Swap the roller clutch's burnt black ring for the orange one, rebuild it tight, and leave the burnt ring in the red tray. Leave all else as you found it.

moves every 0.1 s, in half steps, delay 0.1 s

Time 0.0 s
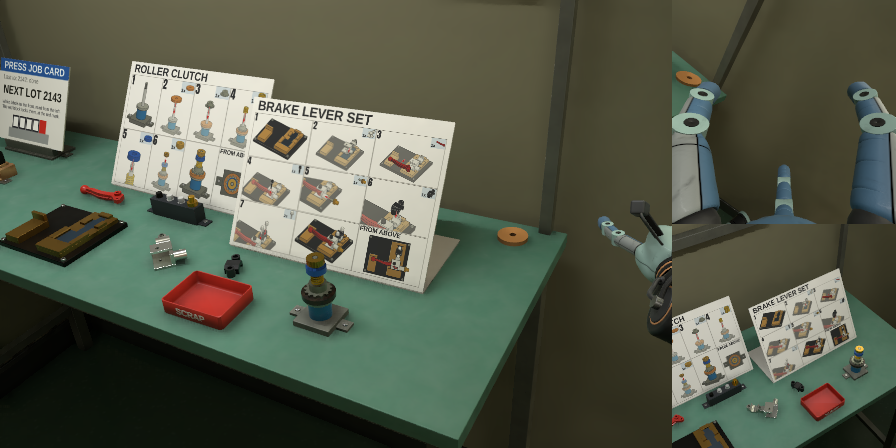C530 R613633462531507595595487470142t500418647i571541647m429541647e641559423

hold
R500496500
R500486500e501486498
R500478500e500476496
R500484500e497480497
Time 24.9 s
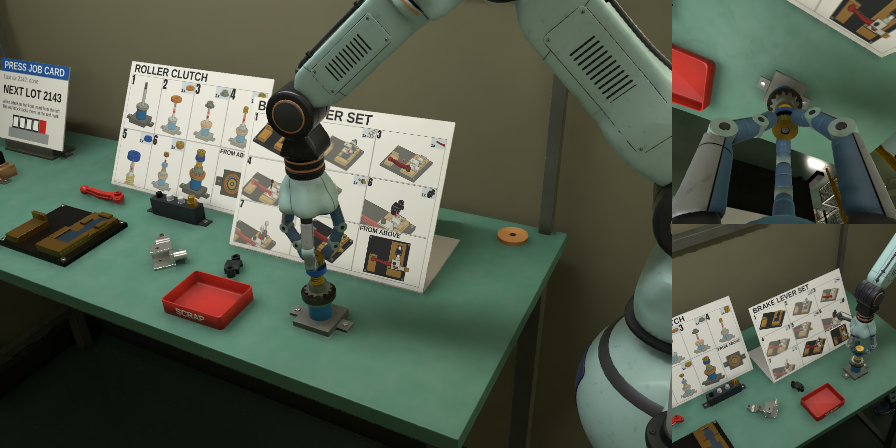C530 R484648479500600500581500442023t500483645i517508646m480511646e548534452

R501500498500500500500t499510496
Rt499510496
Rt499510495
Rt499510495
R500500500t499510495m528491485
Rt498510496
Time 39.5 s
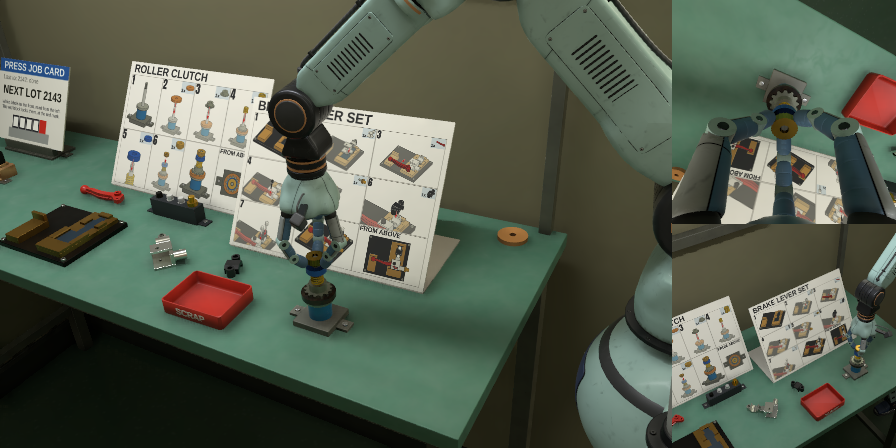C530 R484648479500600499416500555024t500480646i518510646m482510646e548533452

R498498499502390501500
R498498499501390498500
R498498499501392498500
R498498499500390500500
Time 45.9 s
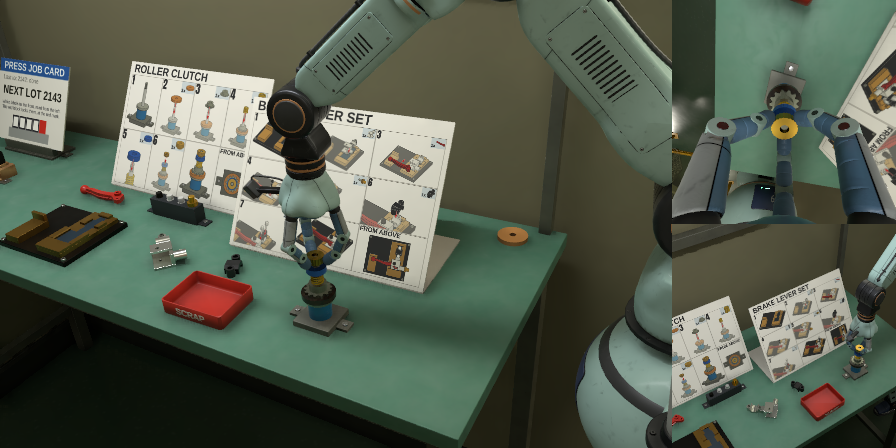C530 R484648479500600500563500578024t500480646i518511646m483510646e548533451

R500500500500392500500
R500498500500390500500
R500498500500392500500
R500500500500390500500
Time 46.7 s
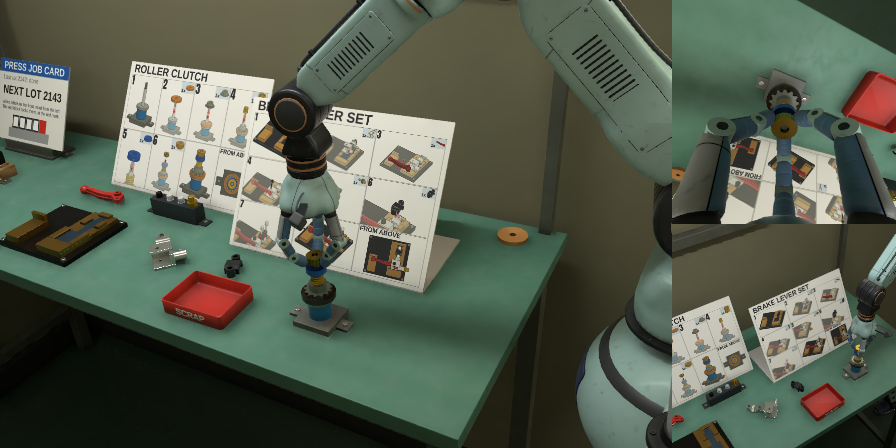C530 R484648479499600500417500555024t500480646i518511646m482510646e548533451

R500500500500390500500
R498498499503390499500
R498498499503390499500
R500500500500392500500
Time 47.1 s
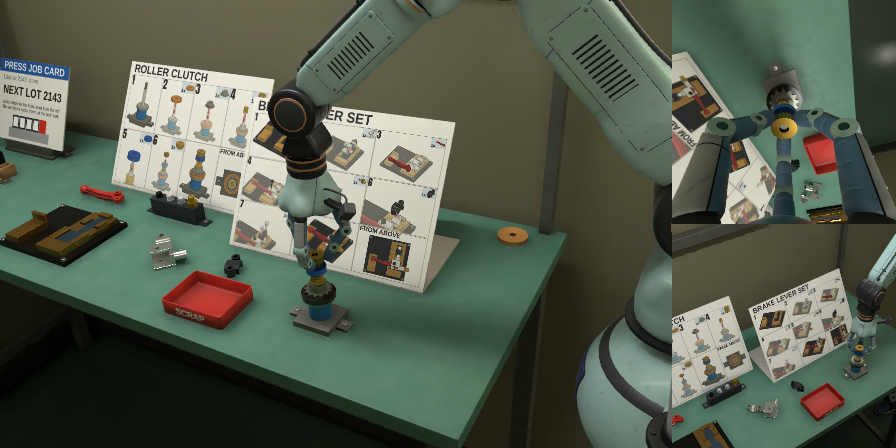C530 R484648479500600500403500475024t500480646i517510646m482510646e548533451

R500500500500390500500
R501498498500390500500
R501498498501390498500
R500500500501390498500
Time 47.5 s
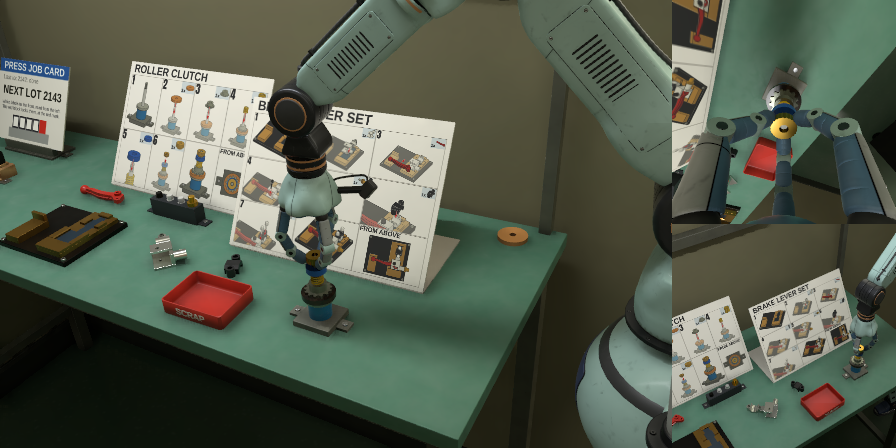C530 R484648479500600500453499412024t500480646i517510646m482510646e548533451

R500500500500390500500
R501498498500390500500
R501498498502390501500
R500500500500388500500
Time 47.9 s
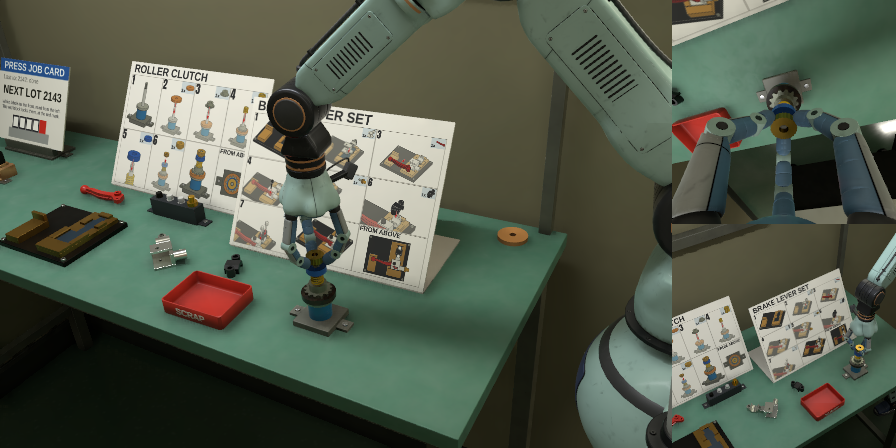C530 R484648479500600500534500406024t500480646i517510646m482510646e548533451

R500498500500398500500
R500498500500438500500
R501500498500478500500
hold
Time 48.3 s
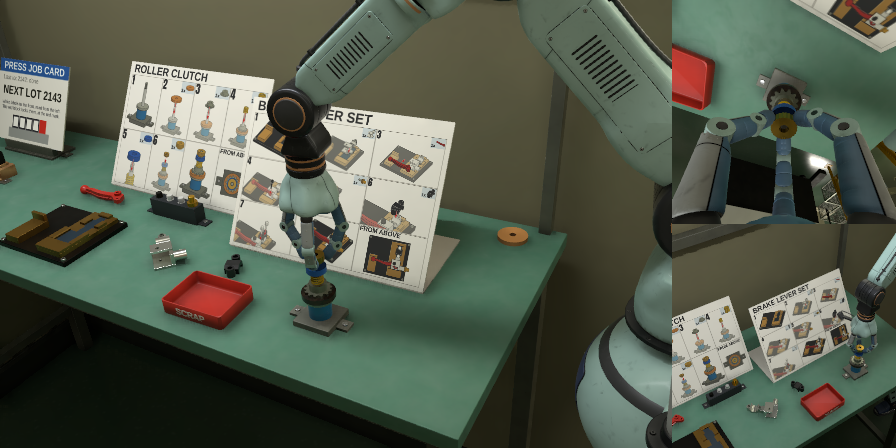C530 R484648479500600500581500442024t500480646i517510646m482510646e548533451

hold
R500498500500504500500t500508497i492495496m509495496
R500498500500514500500t500503499i497498499m503498499
R500500500500540500500t500499500i501501500m499500500
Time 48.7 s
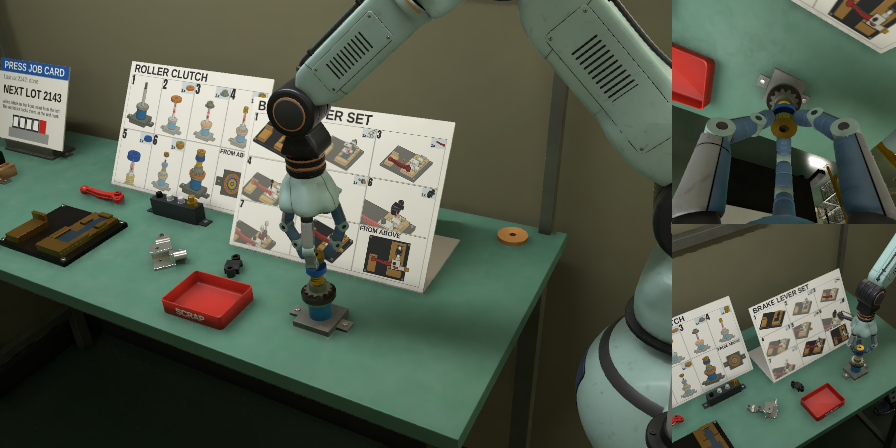C530 R484648479500600500580500440025t500480646i518510646m483510646e548533451

R500500500500566500500t500497500i502502500m497501500
R500500500500588500500t500497500i502502500m497501500
R500500500500598500500
R500500500500602500500t500498500m498501500
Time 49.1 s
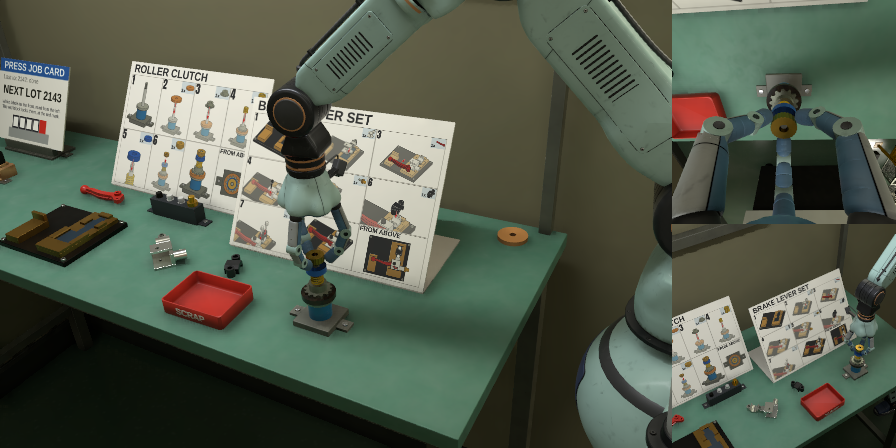C530 R484648479500600500537500407030t500476647i520512646m480511646e548533451

R500500500500602500500i501501500m498501500
R500500500500602500500i501501500
R500500500500602500500t500499500i501501500
R500500500499604502500m499501500
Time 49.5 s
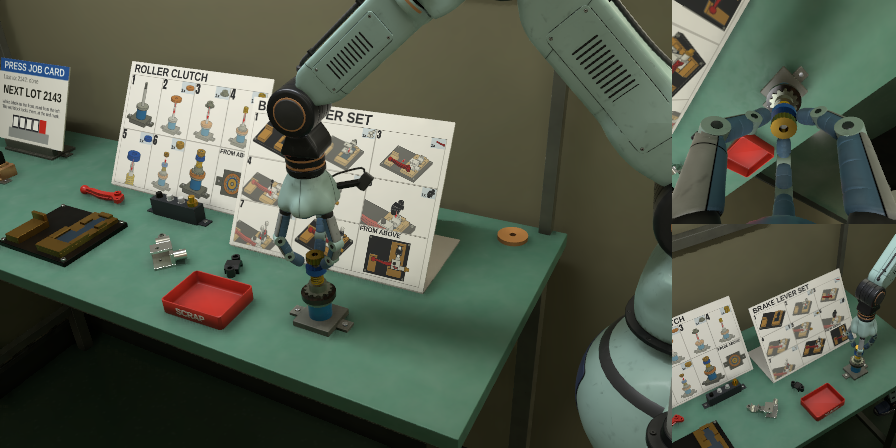C530 R484648479500600500461500408034t500475647i521513646m478512646e548533451

R500500500499602502500i501500500
R500500500500602500500
R500500500498604499500
R500500500498604499500
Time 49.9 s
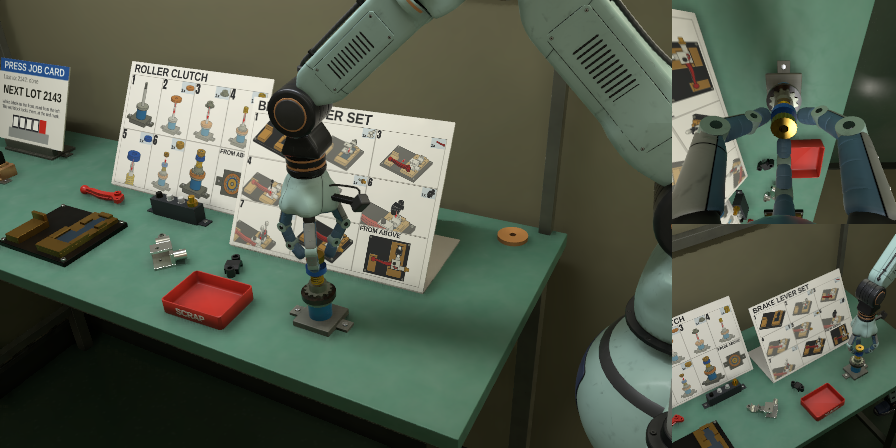C530 R484648479500600500407500462035t500474647i522513646m477513646e548533451

R500500500500602500500
R500500500499602502500
R500500500499602502500
R500500500500604500500
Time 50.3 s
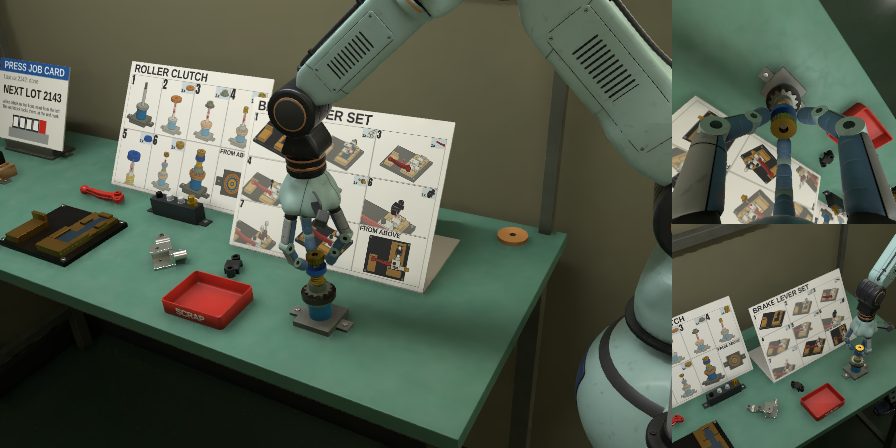C530 R484648479499600500408499539036t500474647i522513646m477513646e548533451

R500500500500604500500
R500500500500602500500
R500500500500602500500
R500500500499602502500
